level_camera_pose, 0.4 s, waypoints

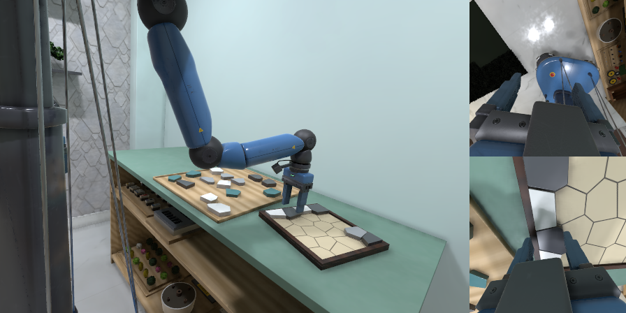R 235 327 769, 0 100 0, 53 0 -85, 57. L -644 315 846, 0 100 0, 100 0 6, 94. Base. Camera 1133, 2 23 97, 99 -11 0
R559582442500600500553500415057 L339579462500600500600500506094 B500500500

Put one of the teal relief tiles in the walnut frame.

R527580459499600500529500404076
